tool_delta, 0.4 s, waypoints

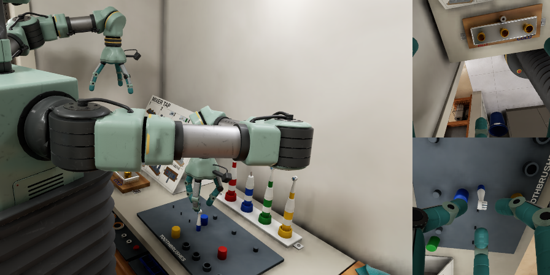R 15 488 806, 0 100 0, -97 0 -26, 37, tips 0 -27 147, 23 13 146, -23 14 147. L -332 255 1212, 0 100 0, 85 0 -52, 142, tips 0 82 147, 71 -41 147, -71 -41 147. Base. Camera 593, 2 34 94, 100 -7 0

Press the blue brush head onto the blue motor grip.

R500500544500500500476t500513500i490494500m511493500 L500500500500500500500 B500500500
